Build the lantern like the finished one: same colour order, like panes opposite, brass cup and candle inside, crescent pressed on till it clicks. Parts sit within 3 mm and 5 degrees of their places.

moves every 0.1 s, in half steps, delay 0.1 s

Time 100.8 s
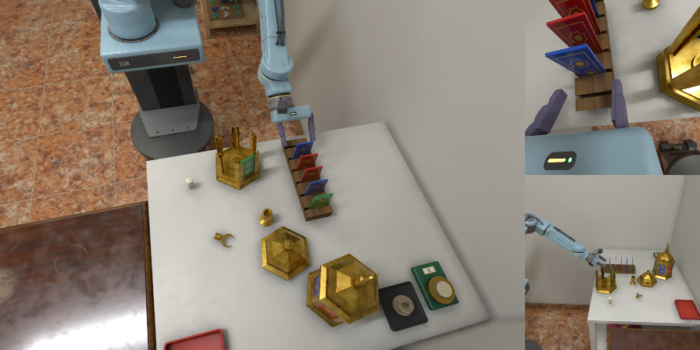C562 R524668359519557420403500477071e497596466

R500500500
hold
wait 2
R500502500
R499506502
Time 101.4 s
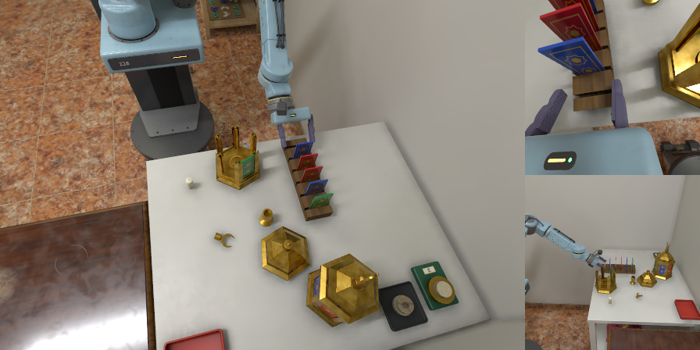C562 R524668359519557420403500477071e497596466

R501510504
R501510504501500498500
R499510502
R500510500
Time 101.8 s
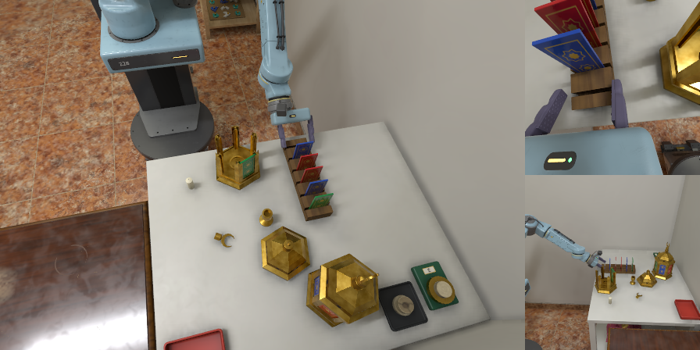C562 R524670360520557420403500476071e497597467

R500512500
R500512500
R500510500
R500510500
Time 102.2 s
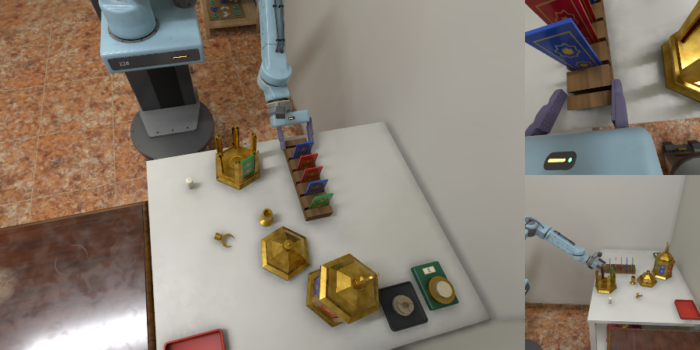C562 R524673360520557420403501477071e498600467

R500510500
R502510501
R502508501
hold
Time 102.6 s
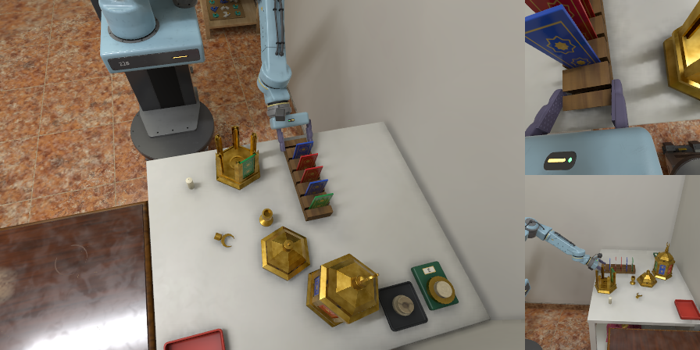C562 R524674360520557420403501477071e498602467

hold
R500500500500500500483
hold
hold
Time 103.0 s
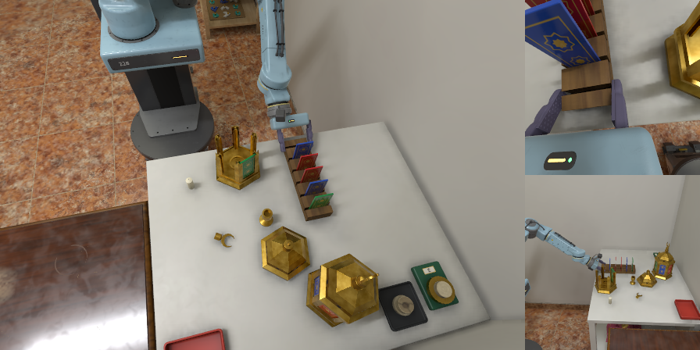C562 R524675360520557420403501477068e498602467

hold
hold
hold
hold
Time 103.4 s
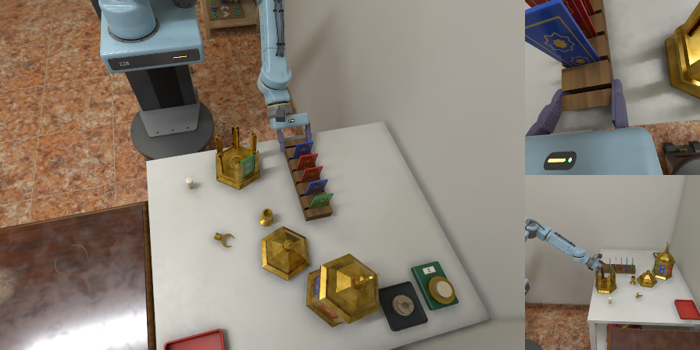C562 R524675360520557420403501477067e498603467

hold
R499500502500502500500
R503498505502506501500
R508500508502512501500
R511500511500516500500
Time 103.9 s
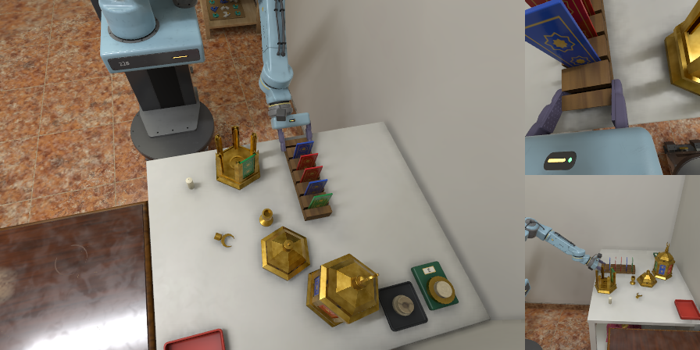C562 R525675360516557420402501481067e498602467

R512498516502518501500
R512498516502518501500
R513500514500518500500
R513500514500518500500
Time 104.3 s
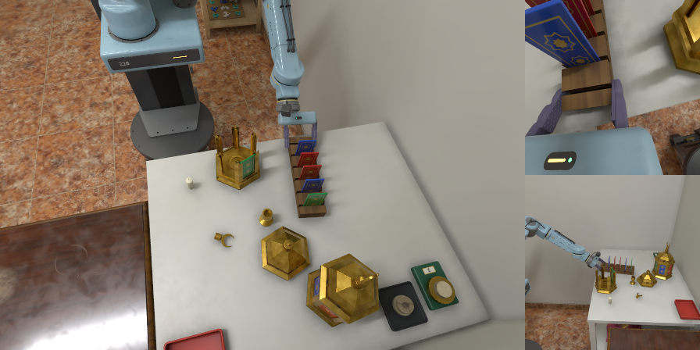C562 R528675364505557418400501495067e498600467

R513500514502518501500
R511500513502516501500
R508500510502512501500
R504498507502506501510
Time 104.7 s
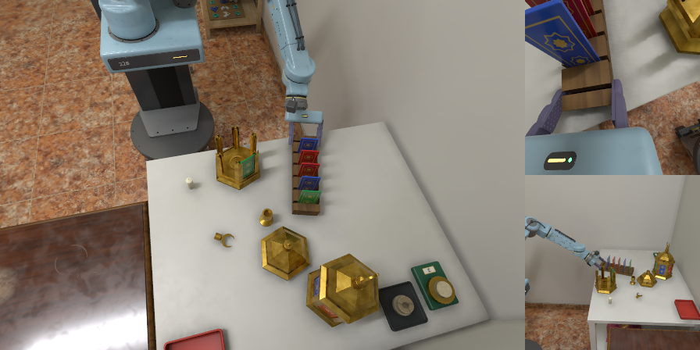C562 R530675366495557418400501506067e498600465

R503500503
R501500502
hold
R498500501500502500500
hold
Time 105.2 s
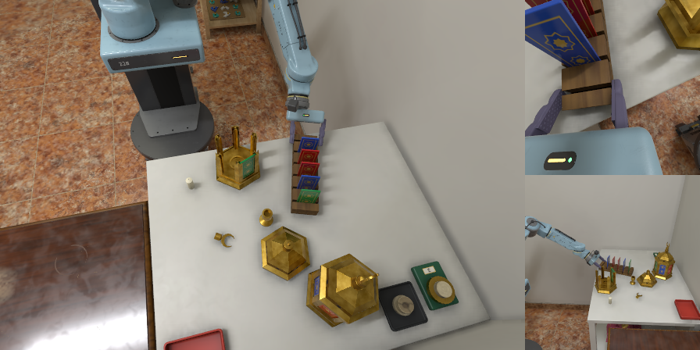C562 R530675367494558418400501507072e497600465

R498500499
hold
hold
R500484500
R500466500
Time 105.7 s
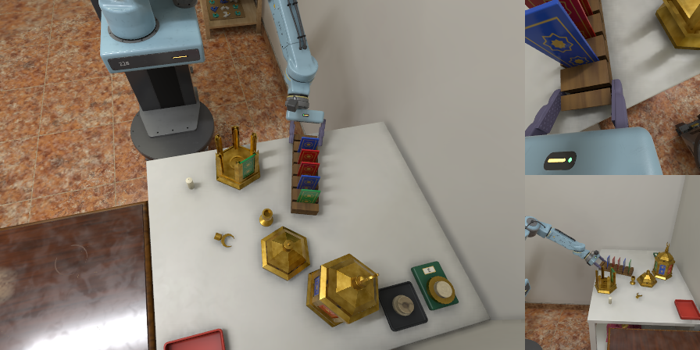C562 R530675367494558418400501508072e497600465

R500436500
R500414500500498500460
R504404493500488500460
R505412483500478500460
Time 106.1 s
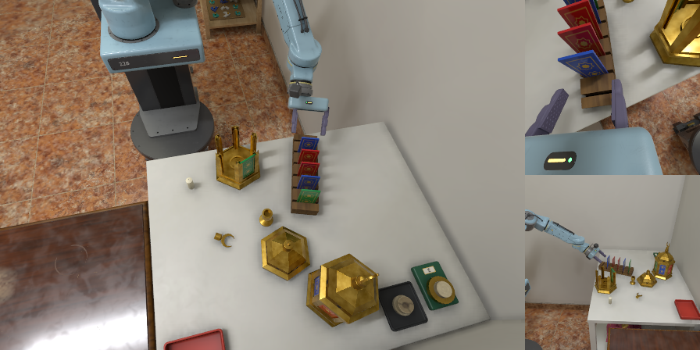C562 R530657366497557418400501504058e494585466

R507440475500470500460
R508466471500464500471
R510486470498462499500
R508492469498462499500
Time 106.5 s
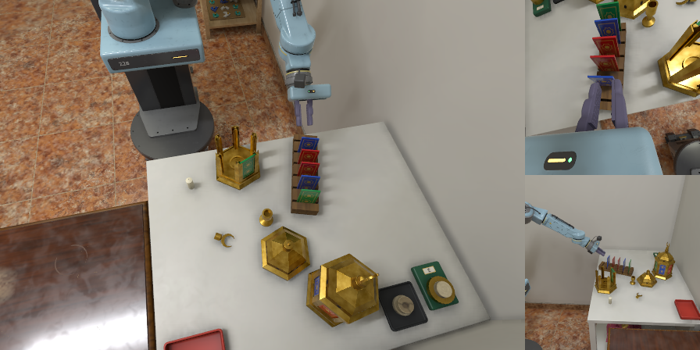C562 R532648360517557420402501479016e490577462

R510498472500462500500
R509496473501462498500
R508496471499460498500e493498465
R507498473498462499500e491498456
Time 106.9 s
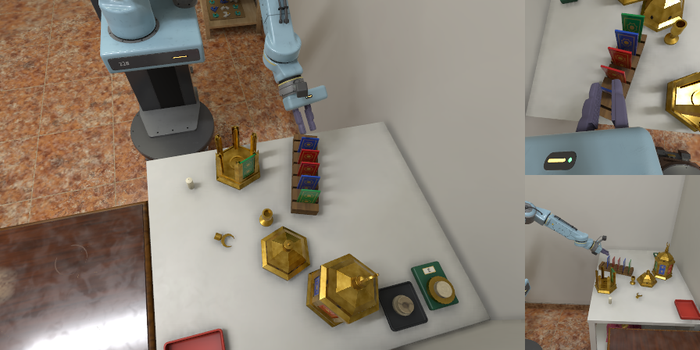C562 R534647354540557428412501452016e489576456

R507498473500462500500e487494449
R509496475501462498500
R509496473501462498500
R507496473500460500500
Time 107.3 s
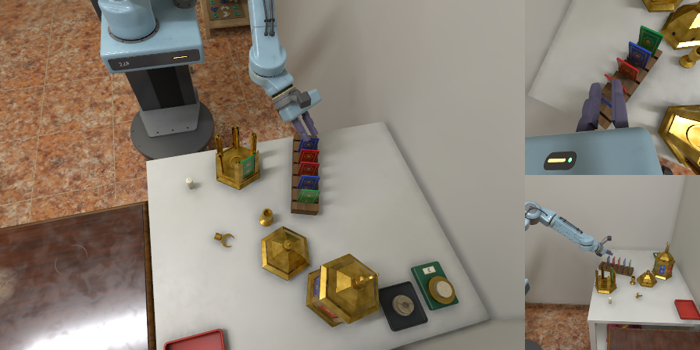C562 R536647349556556439426501432016e487576448

R507496473500460500500
R507496475501462498500
R507496475501462498500
R505498474501462498500
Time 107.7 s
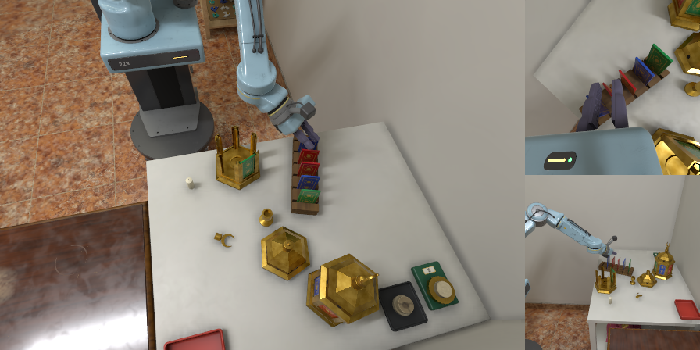C562 R537646343573556461452501412016e480575430

R505498474499460498500
R506498477498462499500
R506496477500462500500
R504498478500464500500
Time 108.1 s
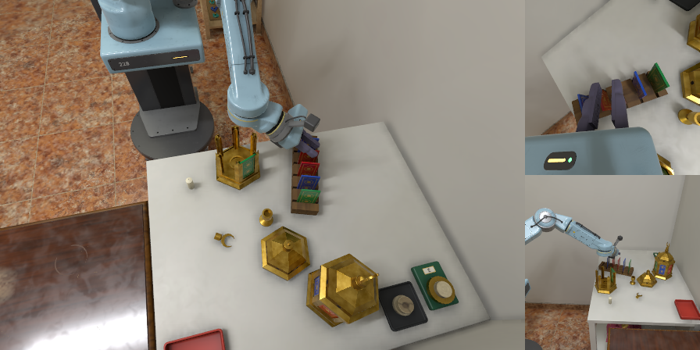C562 R539645338581555483479500402016e474580416

R499512481500474500500
R502524492501484498500
R503520497
hold
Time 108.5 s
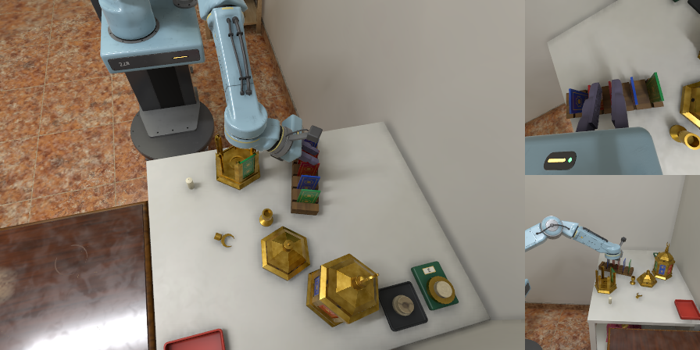C562 R539649335583555494493501400016e471586408

hold
hold
hold
R501508502
R504516507499500502500
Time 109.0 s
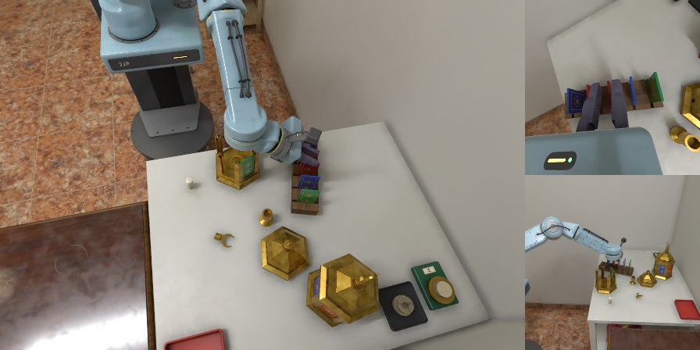C562 R539649335583555494492501400016e471586408

R506524510499498502500
R506526510
R503526505
R501522504
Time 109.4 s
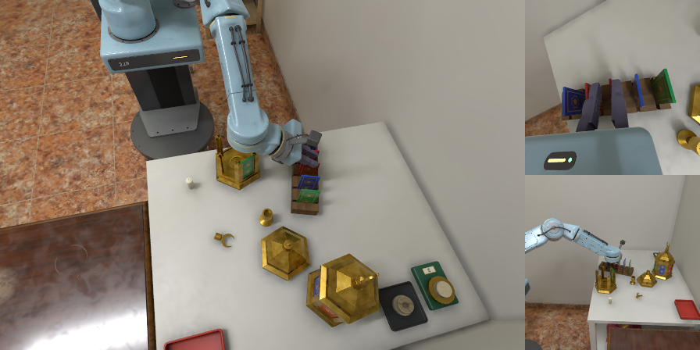C562 R540654337583555495493500400016e473589408

R499514502
hold
hold
R500500500500500500484
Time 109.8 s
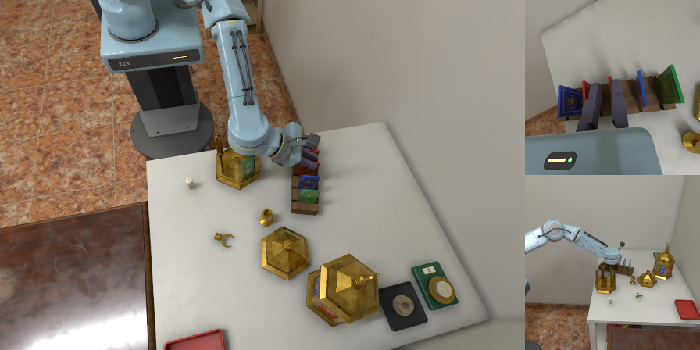C562 R540656338583555495493500400016e473590408

hold
hold
hold
hold
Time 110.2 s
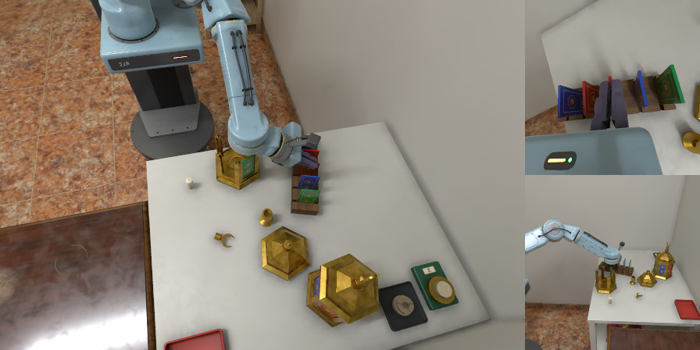C562 R540656338583555495493500400002e473590408

hold
hold
hold
R500484500
R500466500
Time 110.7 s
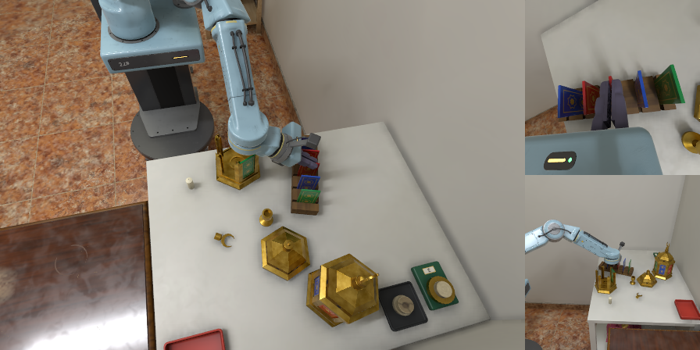C562 R540656338583555495493500400002e473590408

R499436502
R498414501e495452519
R490400499500502500500
R477400500500504500500
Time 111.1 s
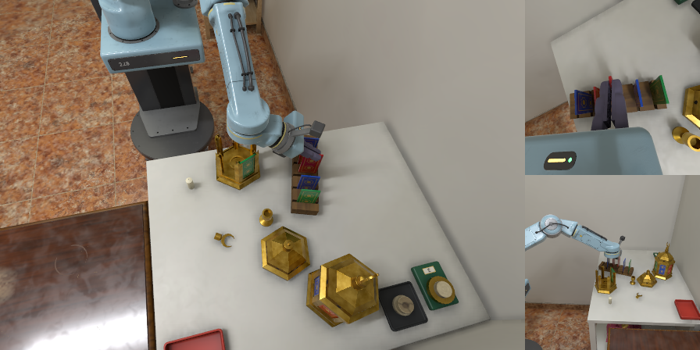C562 R540641338583555494493500400002e471580412

R446420500500510500500
R418450498500516500500
R400474496500520500500
R393490496500520500500
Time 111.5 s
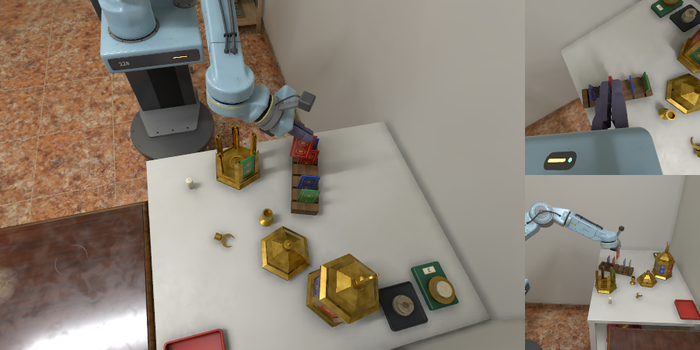C562 R526626337582555487484500401002e465564417

R391498495500520500500
R389500497500520500500e475462514
R391500497499522502500
R401500498499520502500
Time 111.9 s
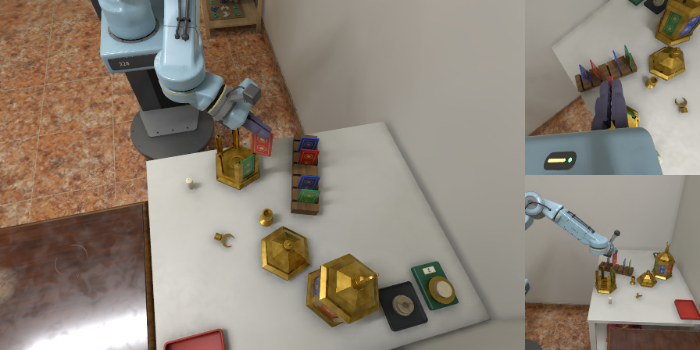C562 R503625337579555474469500405002e460555420

R426508497500514500500
R455518496502508501500
R484516498
R496508499500502500500
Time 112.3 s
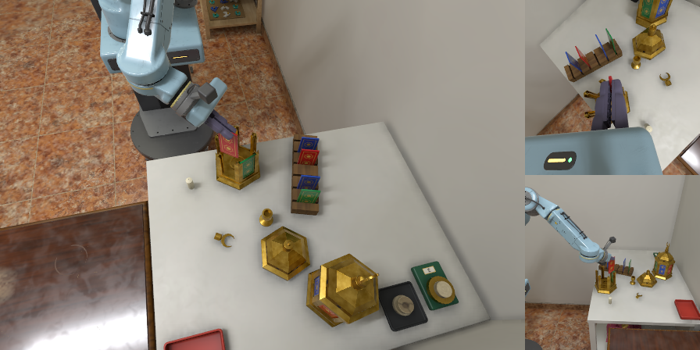C562 R489628336576556467461500408002e457553419

R500502500
hold
hold
hold
